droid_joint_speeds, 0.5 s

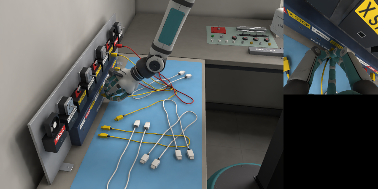R joints 14 69 92 4 -30 108, 742 -181 56, 73 -22 -65, -48 -84 -25, 5, tips 0 -9 142, 8 -2 141, 6 7 143, -3 13 144, -11 -9 144. Torso joints 896. Camera 723 708 688, -10 -80 -59, -99 14 -1

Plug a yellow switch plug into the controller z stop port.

[0.00, 0.02, -0.05, 0.00, 0.03, -0.01, 0.97, 0.000, 0.000, 0.000, 0.002, -0.001, 0.001, 0.000, 0.000, 0.000, 0.000, 0.000, 0.000, 0.000, 0.000, 0.000, 0.000]
